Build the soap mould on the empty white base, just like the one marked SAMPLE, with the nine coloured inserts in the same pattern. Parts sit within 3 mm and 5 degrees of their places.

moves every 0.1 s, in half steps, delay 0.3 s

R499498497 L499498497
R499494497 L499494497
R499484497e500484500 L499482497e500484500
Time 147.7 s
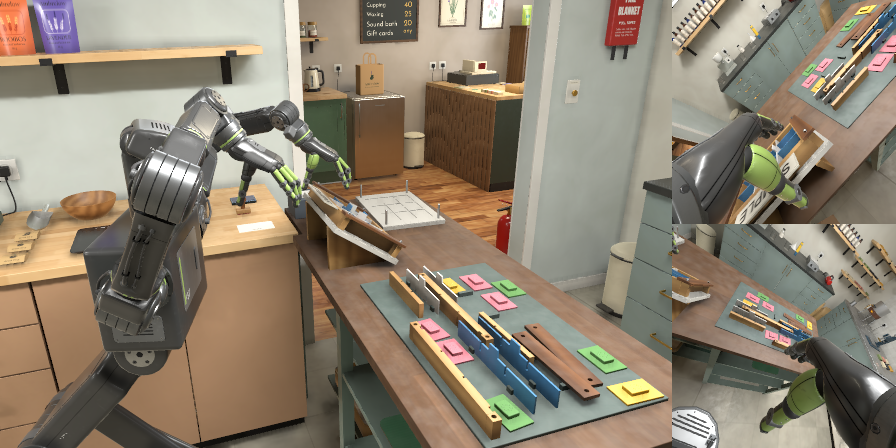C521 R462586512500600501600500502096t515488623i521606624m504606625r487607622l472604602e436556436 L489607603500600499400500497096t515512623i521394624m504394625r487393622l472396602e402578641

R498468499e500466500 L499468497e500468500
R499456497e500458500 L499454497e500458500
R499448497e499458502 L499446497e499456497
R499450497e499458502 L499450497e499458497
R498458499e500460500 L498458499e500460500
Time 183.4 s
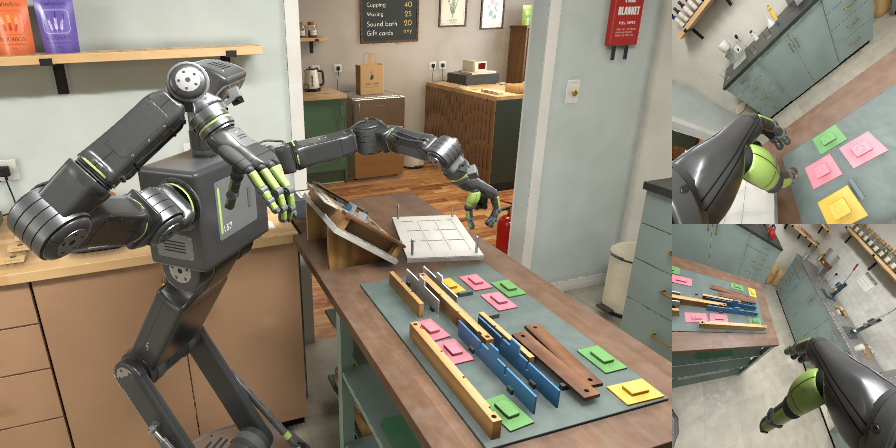C521 R466571458501600501591500459096t515488623i521606624m504606625r487607622l472604602e391567434 L590631569501600499405501470036t515479624i524428625m507428625r490460566l479461560e522581626

L498576499
L496562502
L499544502
L499526502
L499508502
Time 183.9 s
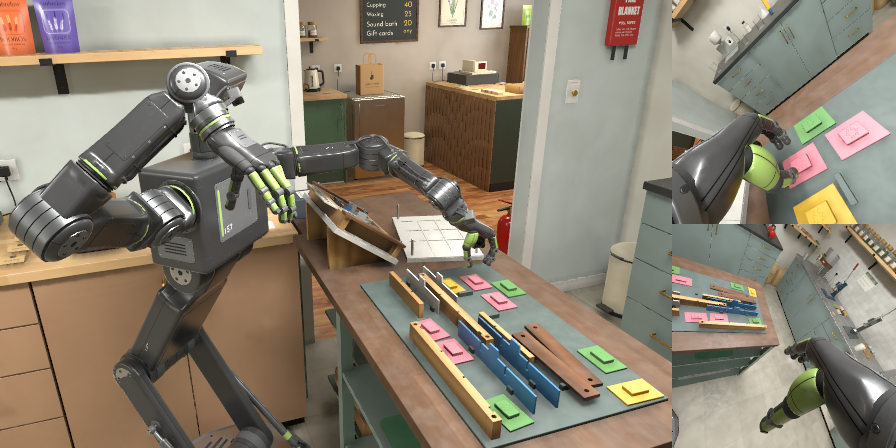C521 R466571457501600501591500459096t515488623i521606624m504606625r487607622l472604602e391568434 L590655568501600499405501470036t515479624i524428625m507428625r490460566l479461560e523591624

hold
hold
hold
hold
hold
L496500502
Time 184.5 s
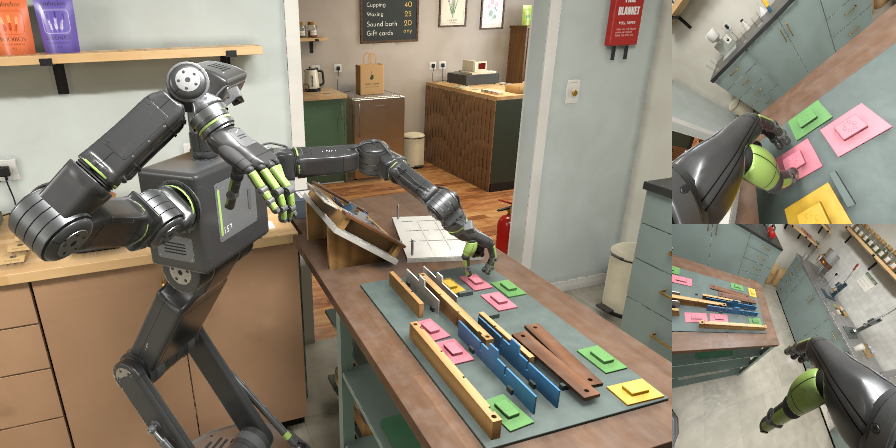C521 R466571457501600501591500459096t515488623i521606624m504606625r487607622l472604602e391568434 L590659568501600499405501470036t515479624i524428625m507428625r490460566l479461560e523593624

L495506504
L497510505
L497510505499500502500
L498508503
L499508502
L497510501
L497510501
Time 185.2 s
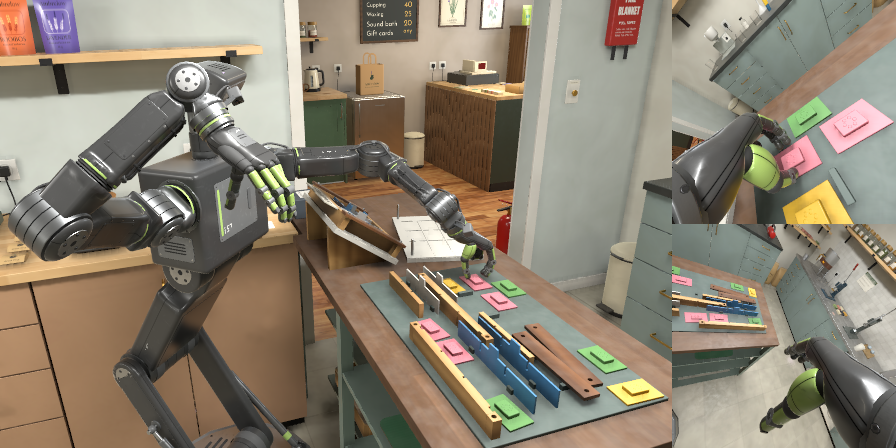C521 R466571457501600501591500459096t515488623i521606624m504606625r487607622l472604602e391568434 L590661569500600499405500470036t515479624i524428625m507428625r490460566l479461560e523594624

L497510501
L499508502
L499506502
L497498501
Lm500499501
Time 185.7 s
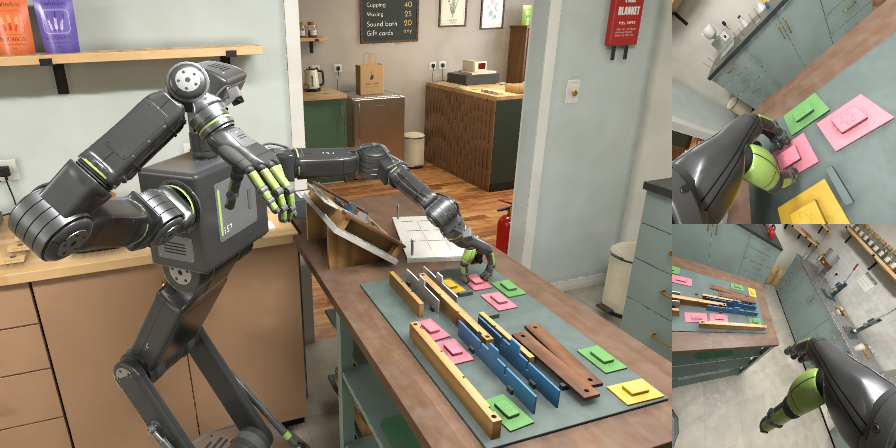C521 R466571457501600501591500459096t515488623i521606624m504606625r487607622l472604602e391568434 L590664568500600499405500470035t515479624i524428625m507428624r490460566l479461560e523596624

L499498502
Lm499500501
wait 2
Lt500495500i500504500m500505500
hold
Lt500495500i500504500m501505500
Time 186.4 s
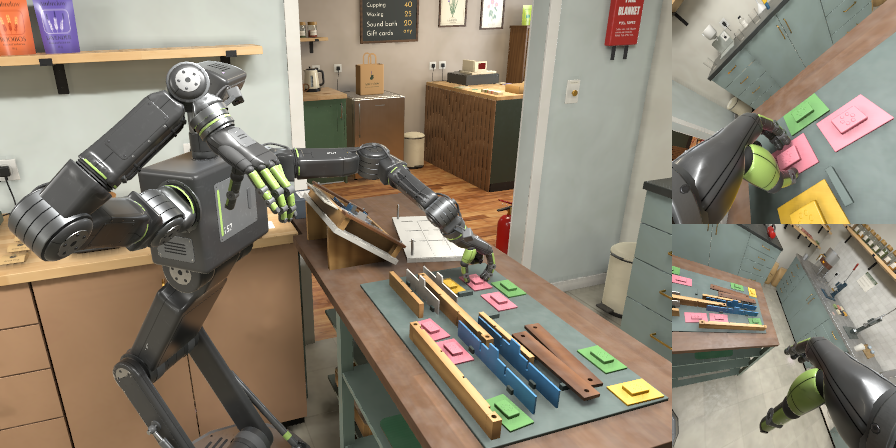C521 R466571457501600501591500459096t515488623i521606624m504606625r487607622l472604602e391568434 L590664568500600499405500470035t515479624i524428625m506428625r490460566l479461560e523596624

Lt500501500i500504500m500505500
Li500504500m500501500
Li500504501
Li500504500m500498500
Lt500495499i500501499m500502499
Lt501489498i499502499m500505499r500500498l500500498
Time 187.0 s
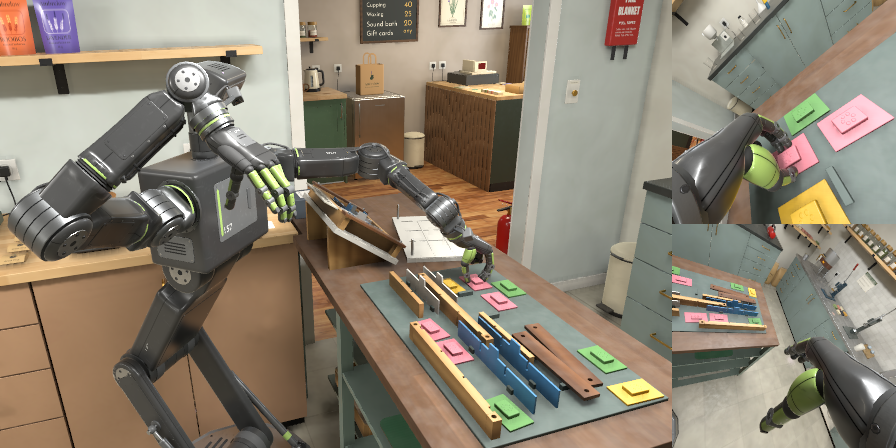C521 R466571457501600501591500459096t515488623i521606624m504606625r487607622l472604602e391568434 L590664568500600499405500470028t515477625i524434625m506434625r490460566l479461560e523596624

Lm500505499r500500497
L499496502t501491498m500503499r500500497l501500497
L499488502r500500497
L499476502t500493499i500504499m500504499r500500497l500499498
L499462502t500492499i500505499m500505499l500499498
